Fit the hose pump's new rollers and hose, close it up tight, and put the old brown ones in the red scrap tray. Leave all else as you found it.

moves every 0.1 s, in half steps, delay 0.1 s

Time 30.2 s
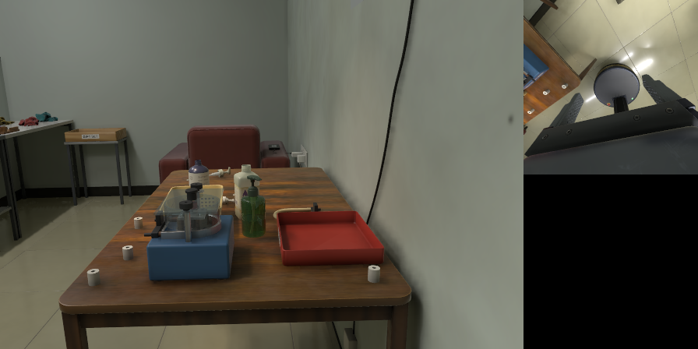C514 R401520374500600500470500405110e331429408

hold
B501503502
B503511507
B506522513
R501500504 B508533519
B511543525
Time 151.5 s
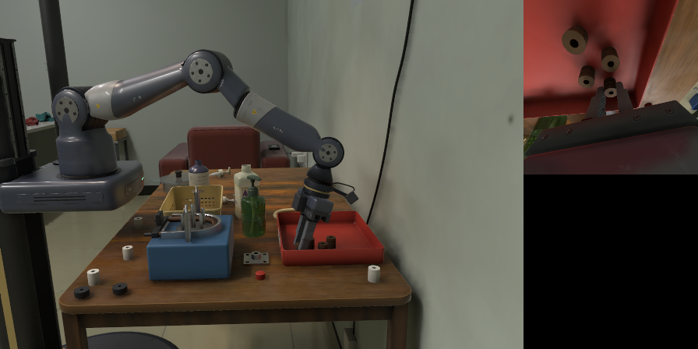C514 R519598477472596492527500404022e467496499

R499502498500500500514
hold
R497500499
hold
R497492499
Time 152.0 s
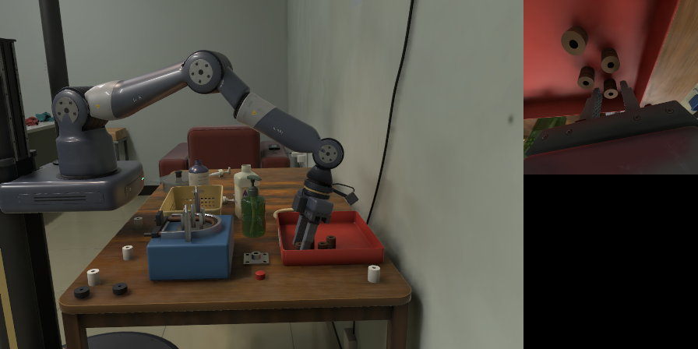C514 R519598477472596492527500404036e467496499

R500470500
R496446500500502500500
R477438500501514497500
R457440497500528496500
R432438498500544493500
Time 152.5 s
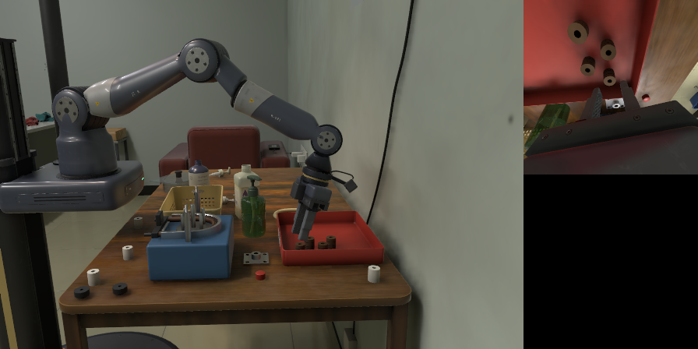C514 R517589477473596494523500403036e464487499

R411440498502558492500
R396442495501566490500
R394446496498570489500
R391450496497572490500
R390456494495572491500
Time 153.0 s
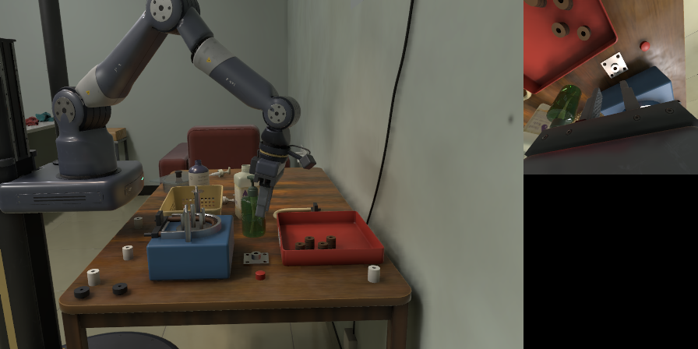C514 R494574476481598506471500404036e447460495

R390460494493572492500
R388464493493572492500
R385470492492574493500
R386476490490574494500
R387488491489572497500
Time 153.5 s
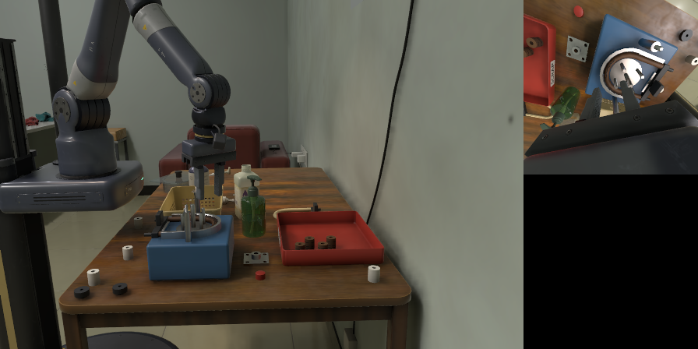C514 R464564474495600508416500445036e422440496

R389504492490570499500
R415528493493554500500
R446548494494534501500
R475554496497516502500
R493548500
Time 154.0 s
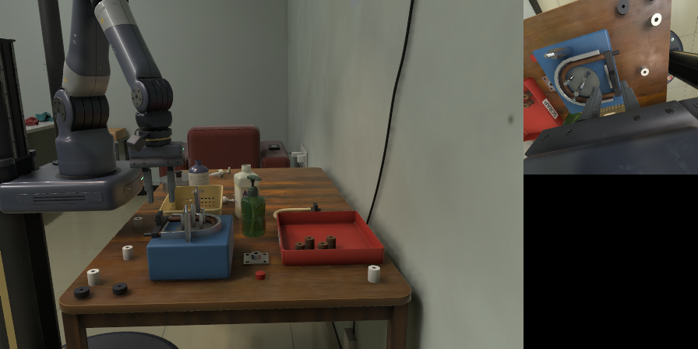C514 R440568472500600501400500497036e410435496

R500538500500500500500
R500530500
R500516500
hold
hold
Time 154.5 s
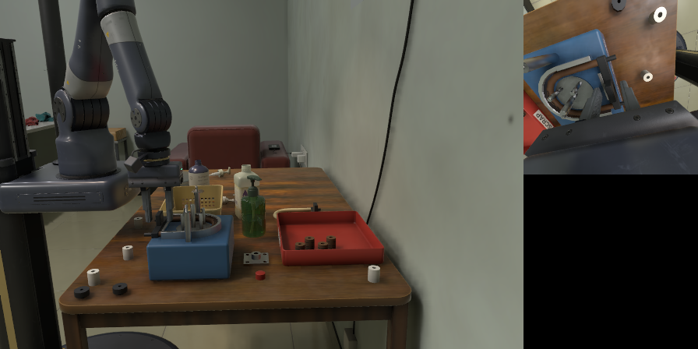C514 R439577471500600501400500499036e417440490

R498500501500500500464
hold
hold
hold
hold
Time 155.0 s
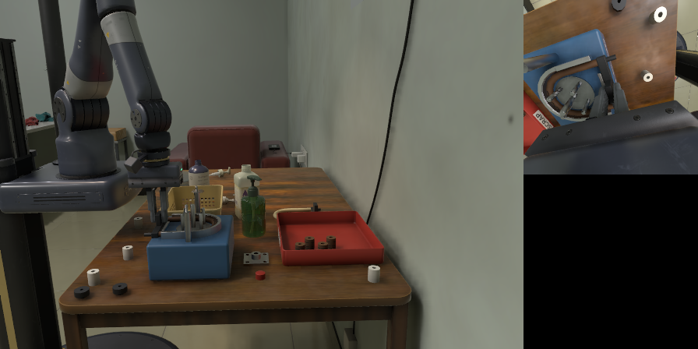C514 R439578471500600500400500499010e417440490

hold
R500494500
R500472500
R500444500
R500420500
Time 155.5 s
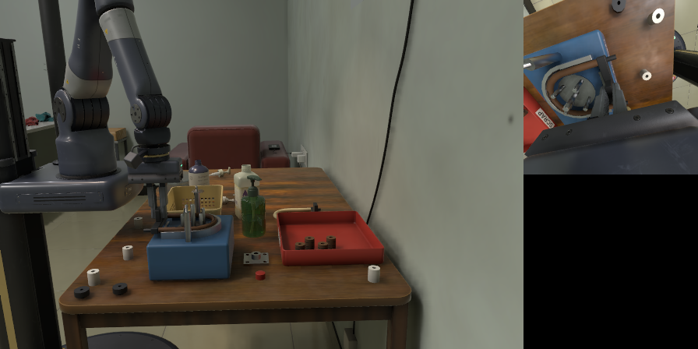C514 R439574471500600500400500499010e415438491

R503408501
R521416509
R544432521
R575442533
R596446542
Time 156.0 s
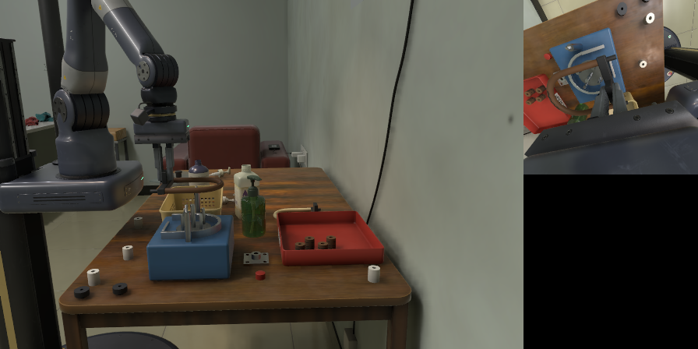C514 R446552474500600500400500499010e402430505

R606454548
R611462549
R614472550
R614480550
R615490552
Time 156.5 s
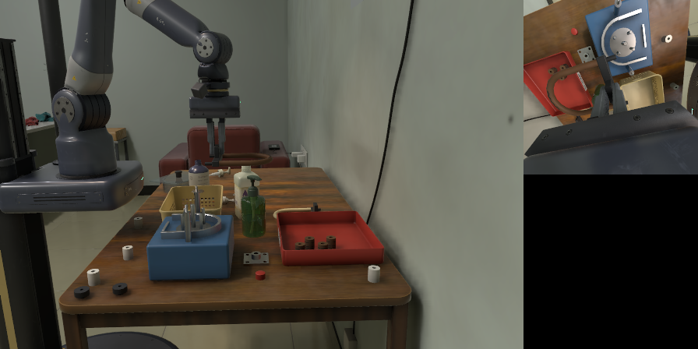C514 R475542487500600500400500499010e410431510

R614502550
R614518550
R609532548
R599552544
R592572539
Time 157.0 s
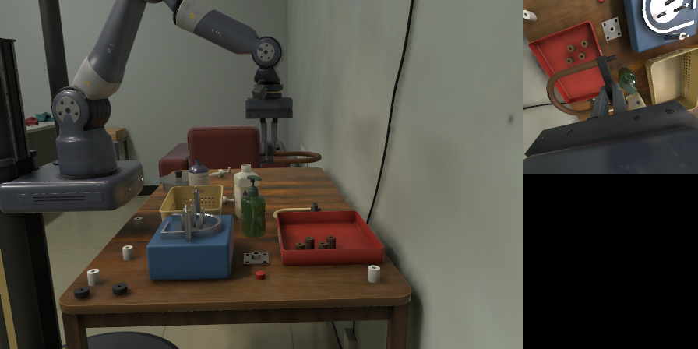C514 R505546501499600500400499499010e432442512

R574592532
R555608524
R533618513
R517624506
R507618500
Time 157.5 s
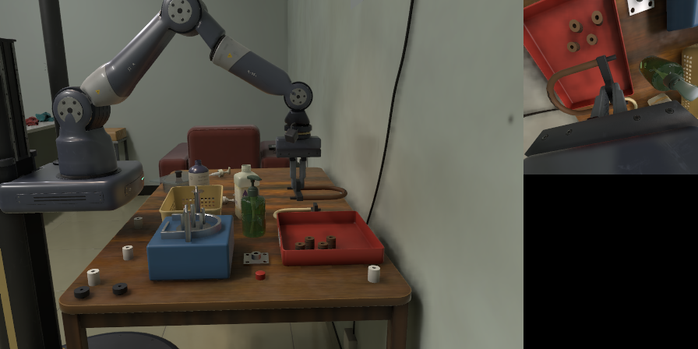C514 R521573508499600500400499499010e453461514

R499602498
R496580498
R497552499
R499532498
R497522499
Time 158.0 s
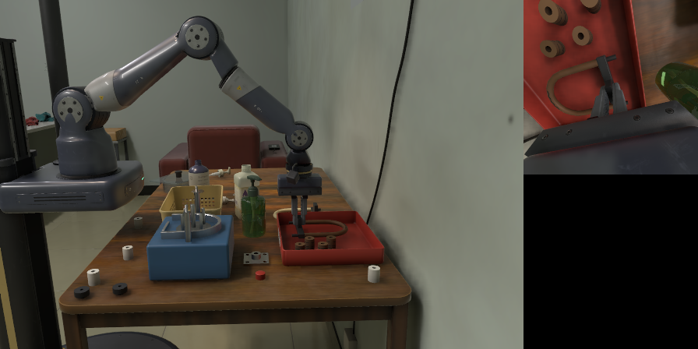C514 R521595509500600500400500499010e462476514

R499510498
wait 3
R497500499
R497502499
hold
hold
R498504501500500500526
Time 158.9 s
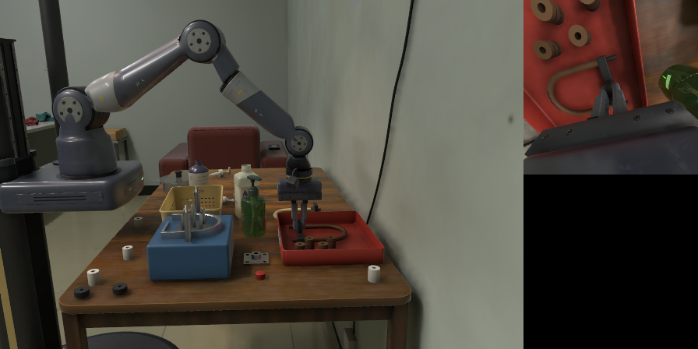C514 R522598508500600500400500499010e463478513

hold
hold
hold
hold
hold
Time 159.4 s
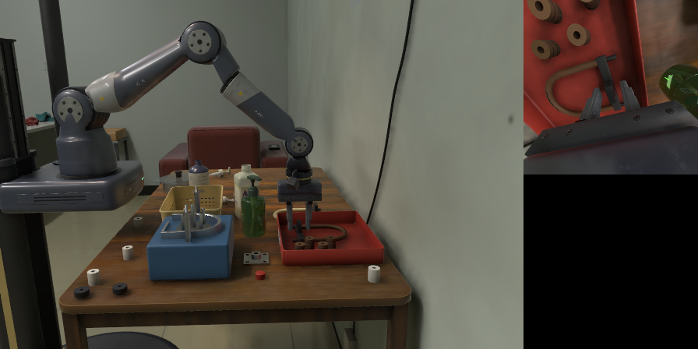C514 R522598509500600500400500499036e464479513

R499482498
R499454498
R499426498
R497412499
R502424511
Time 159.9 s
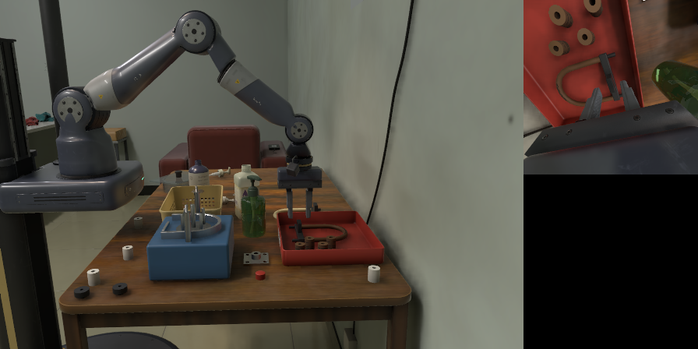C514 R522587508500600500400500499036e461473514

R510448529
R520478555
R530496580
R535508597
R536516604
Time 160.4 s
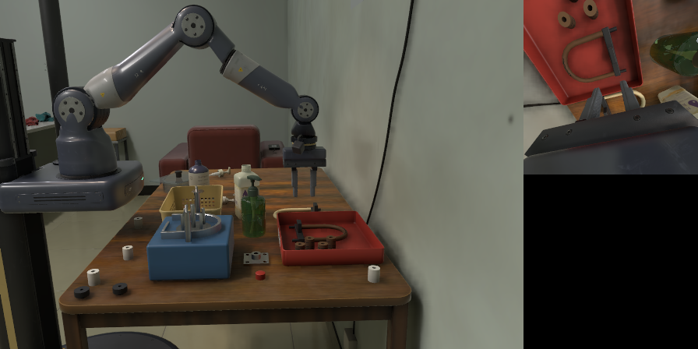C514 R527579522500600500400500499036e459469520

R537522601
R535526597
R530528584
R520528558
R512520532
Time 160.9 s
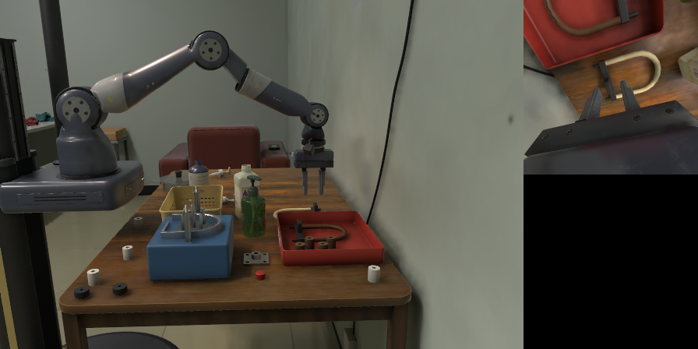C514 R536585547500600500400500499036e464482534

R504508511
hold
hold
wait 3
R498498497
hold
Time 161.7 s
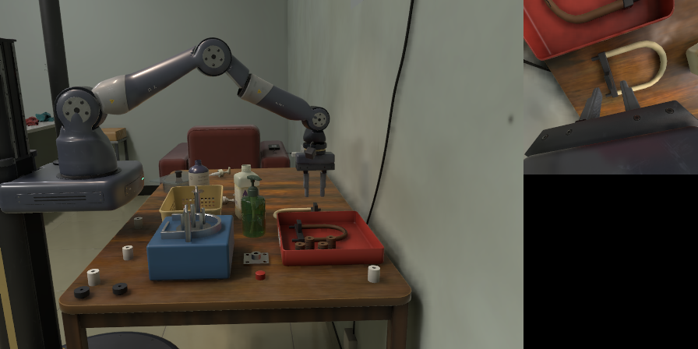C514 R537587550500600500400500499036e466486537

hold
hold
R501510497
R505526497
R503536498
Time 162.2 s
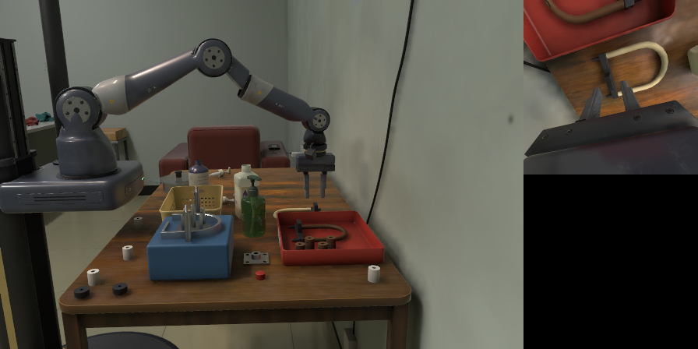C514 R538590550500600500400500499036e467488536

R499536498
R499532498
R499526498
R497516499
hold
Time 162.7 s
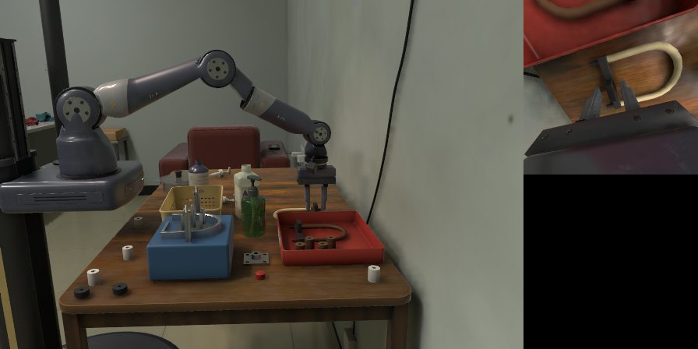C514 R538598549500600500400500499036e468493537

hold
hold
R499498498500500500464
hold
hold
hold
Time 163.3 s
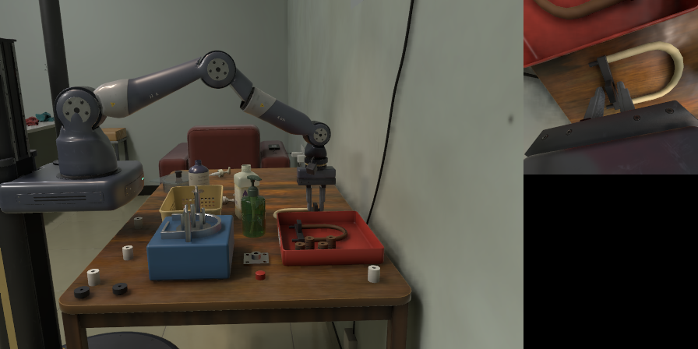C514 R538598549500600500400500499021e468494537

hold
hold
R497494499
R497470499
R500440500
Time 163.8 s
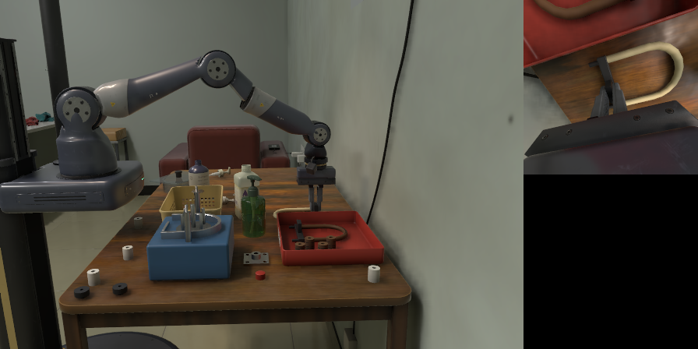C514 R538596549500600500400500499010e468492537

R500404500
R499376498
R497362499
R497364499
R499376498
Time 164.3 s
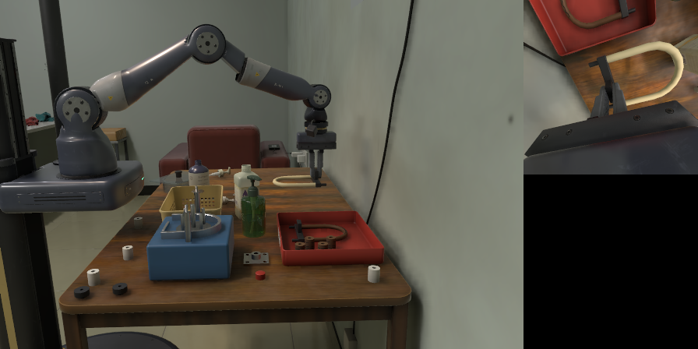C514 R538565550500600500400500499010e461475535

R495390496500498500500
R478422482500482500500
R457448465500462500500
R429466444500436500500
R407478427498418501500
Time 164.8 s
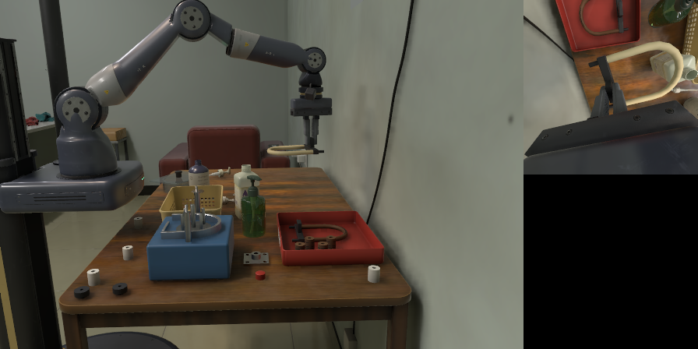C514 R529546543501600500404501471010e450458531

R395486417498408501500
R395492417498406501500
R394498416499404503500
R395500417499404503500
R396504419500406500500
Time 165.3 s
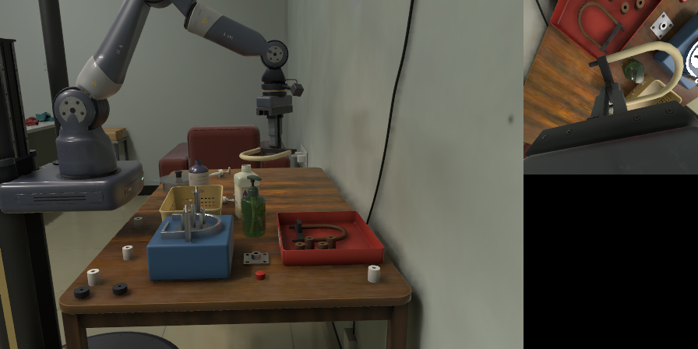C514 R504544523500600500452500412010e434443523

R393506418500404500500
R395508417498406501500
R395510417498404501500
R398512418498404501500
R399514420498406501500
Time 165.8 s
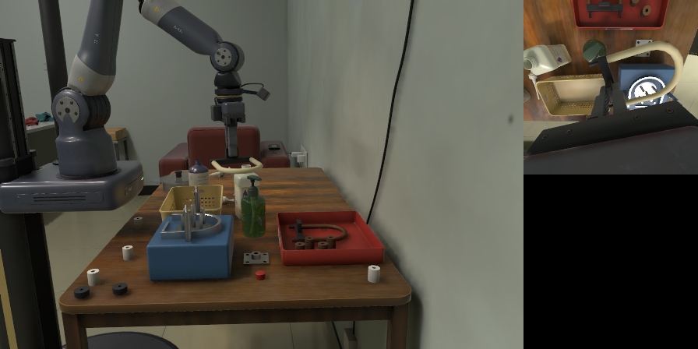C514 R476547501501600501538500407010e416433515

R397518416498406501500
R397522416498406501500
R399526420498406501500
R403532424498410501500
R422538436498428501500
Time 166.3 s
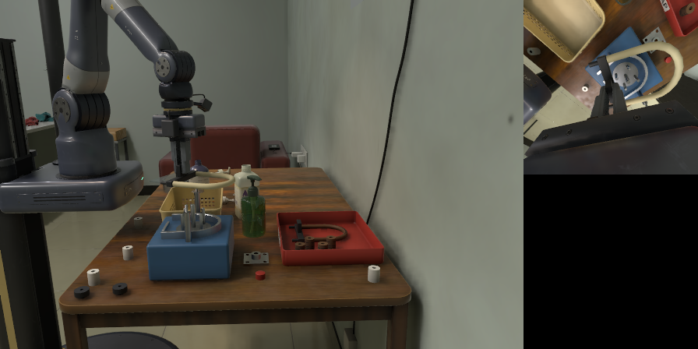C514 R446554478501600501597500477010e403430507

R445546453498448501500
R473552477498472501500
R491556492
R499548498
R502538499
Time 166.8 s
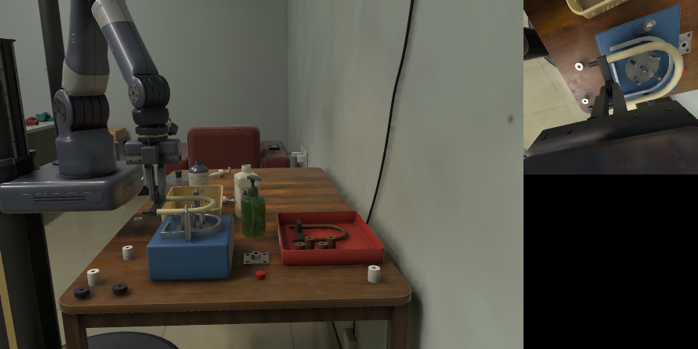C514 R439566472500600501600500501010e408433498

R500520500
R500506500
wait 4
R501500502
hold
hold
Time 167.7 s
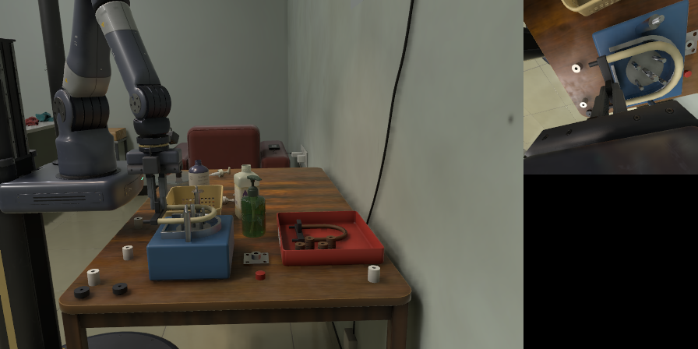C514 R439570471500600500600500501010e412435495

hold
R500506500
R500512500
R498514501
R498512501
R500516500
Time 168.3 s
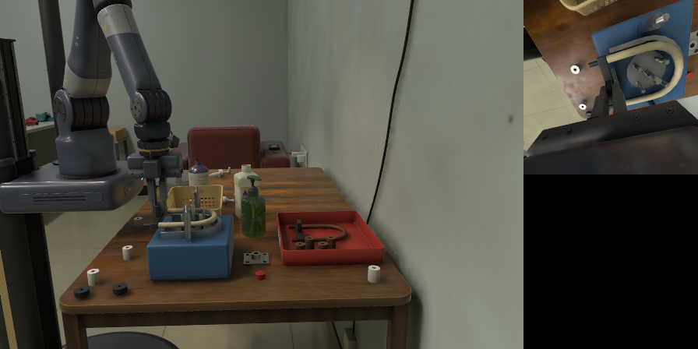C514 R439573472500600500600500501010e413437493

R500520500
R500520500
R498518501
R498512501
hold
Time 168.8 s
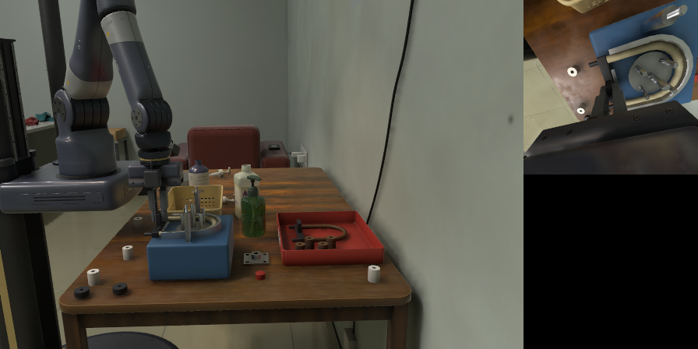C514 R439577472500600500600500501010e417439490

R500502500
hold
R500502500500500500526
hold
hold
hold
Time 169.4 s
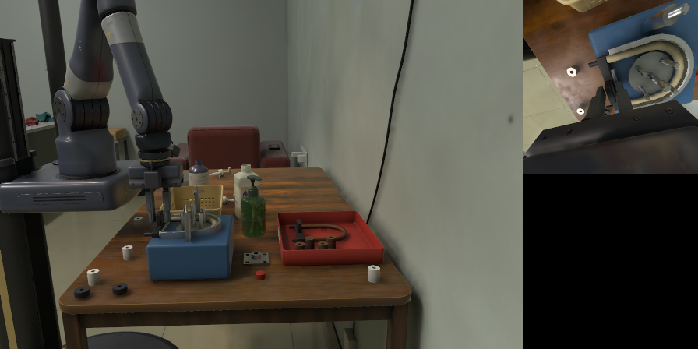C514 R439578472500600500600500501026e418440490

hold
hold
R500494500
R500468500
R503440501497500499500
R520436495496496500500
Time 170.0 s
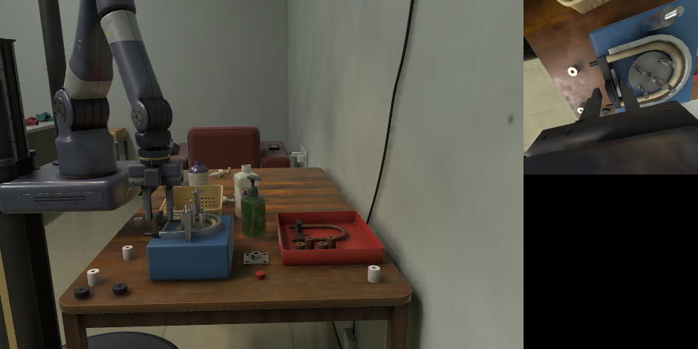C514 R439575471500600500600500501036e416438492

R547450489494490501500
R581470481490484499500
R608486475487480498500
R620500472485480497500
R626506471484478496500
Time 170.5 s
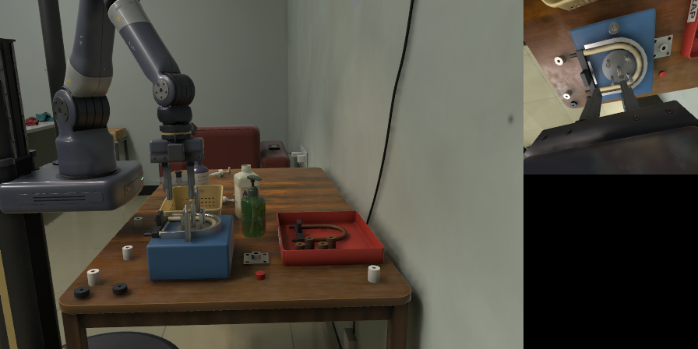C514 R455564468501600493599500512036e415436499

R622512471484478496500
R624516470484478496500
R625520472485478495500
R625524472484476493500
R622526471484478493500
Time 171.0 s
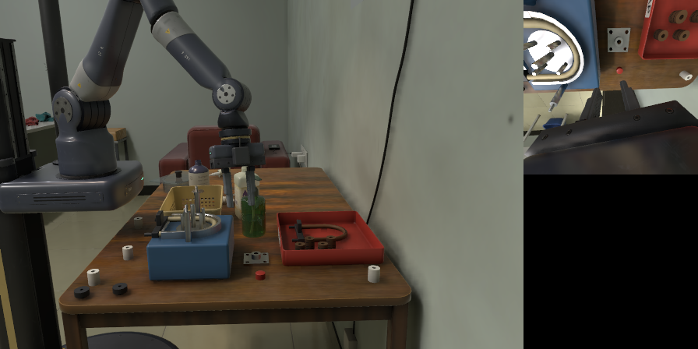C514 R489567460507598479595500532036e434447496

R622526471484478493500
R622528471486478492500
R623530473485478490500
R620532472485478490500
R619534473487478489500
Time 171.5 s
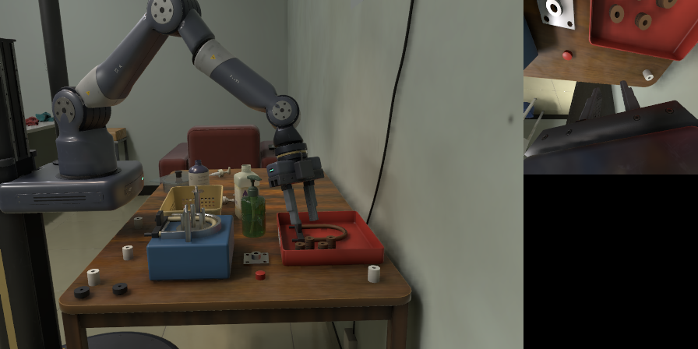C514 R523574453518593468587500550036e452466494

R617538474487478489500
R608538475489480488500
R583538480491484492500
R553534488494490494500
R525518495497494495500
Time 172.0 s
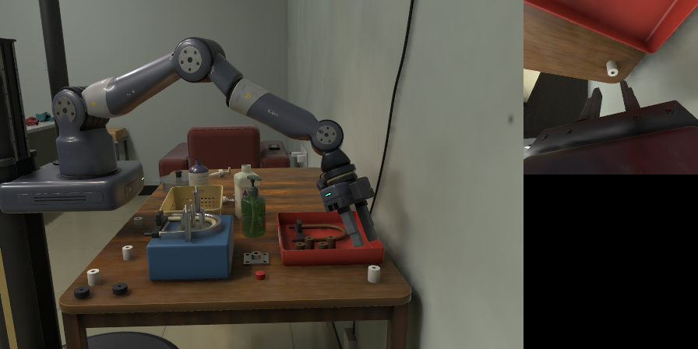C514 R552584447531588463576500565036e464492493

hold
R499498498
hold
R497502499
R497516495
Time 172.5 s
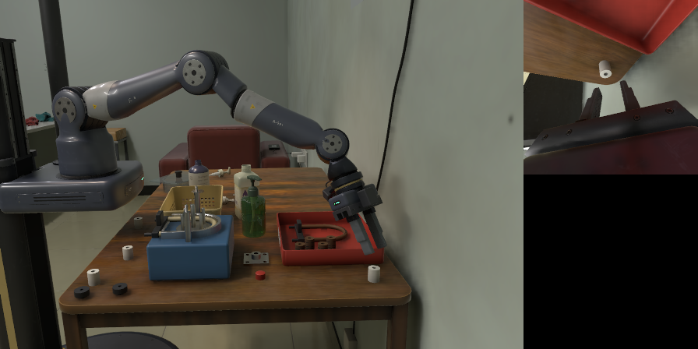C514 R555587446534587463574500567036e465496492

R496536493
R497550495
R497548499
R497530499500500500500
hold
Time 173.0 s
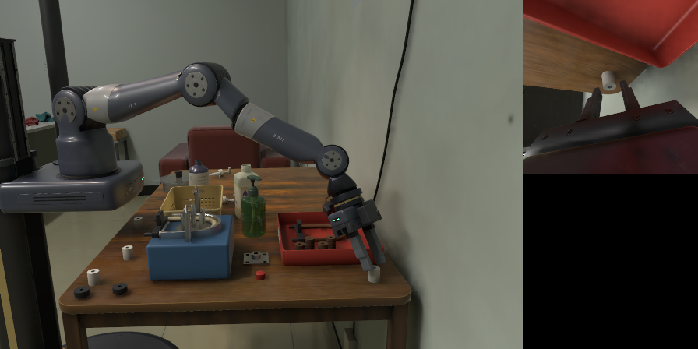C514 R555597445534587463574500567036e466504491

R498498501
hold
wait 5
R497498499500500500464
hold
hold
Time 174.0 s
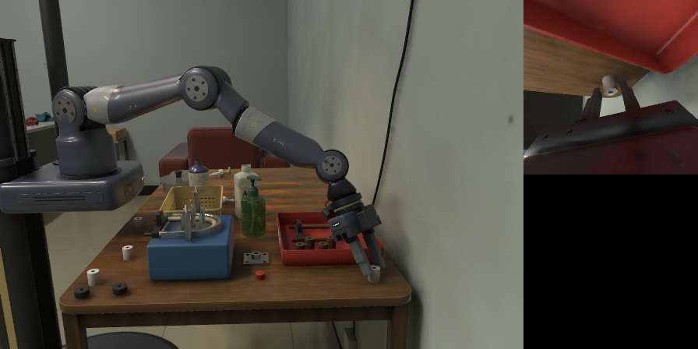C514 R555598445533587463574500567032e466505491

hold
hold
hold
R498490501
R498480501
R498464501
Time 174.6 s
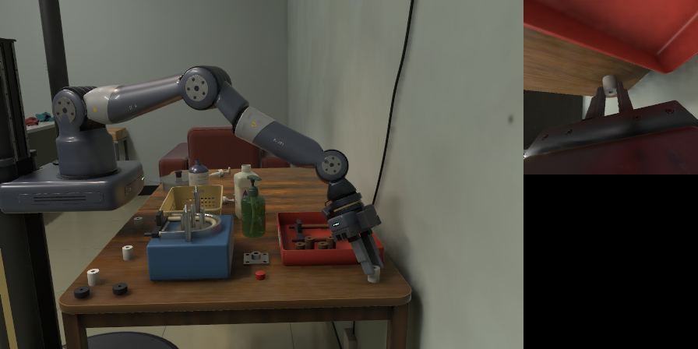C514 R555597445533587463574500567022e466503491

R498450501
R498454501
R498476501
hold
hold
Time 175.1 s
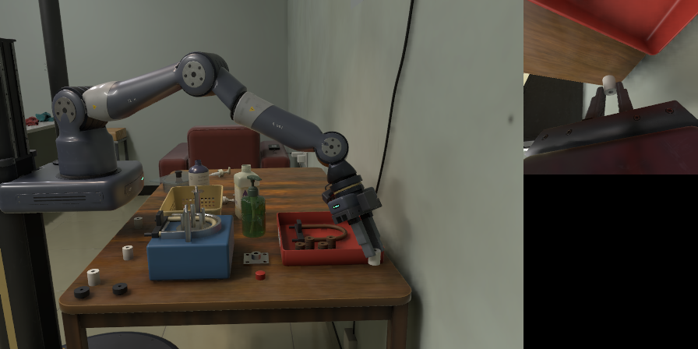C514 R555589446533587463574500567022e465497492

B496499500
B486495500
B471490500
B458486501
B450484501
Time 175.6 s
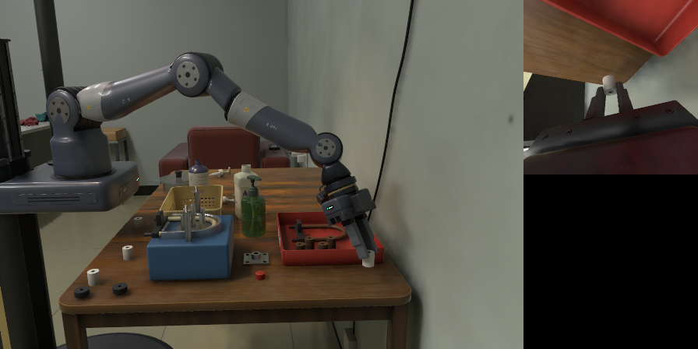C514 R549589444533587463574500567022e459497490

B447483501
R500500500 B448483500
B456485500
B466488500
B481493501
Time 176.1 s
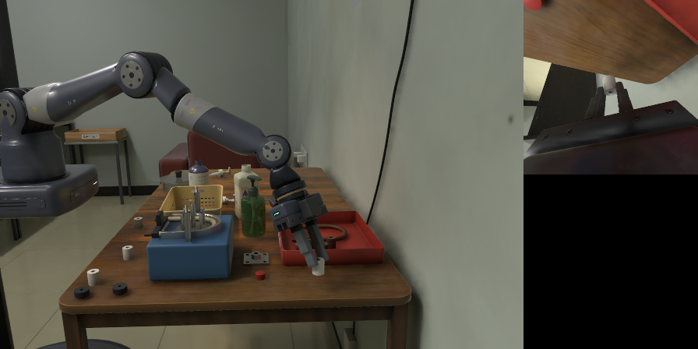C514 R522588434534587463574500567022e433497481

hold
hold
hold
hold
hold
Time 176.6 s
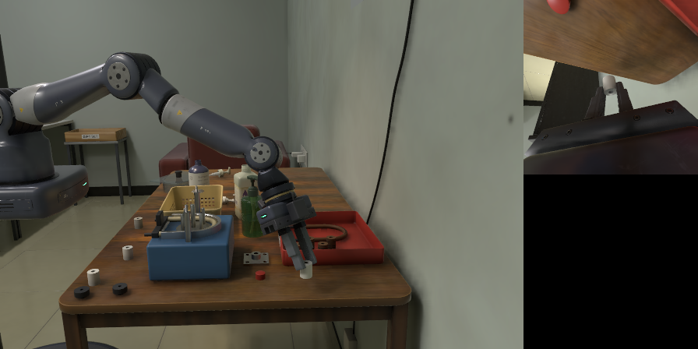C514 R518589433533587463574500567022e428498479

R477484516500516500500
R454470533500536500500
R429454554500556500500
R410446565500570500500
R402438574498576501500
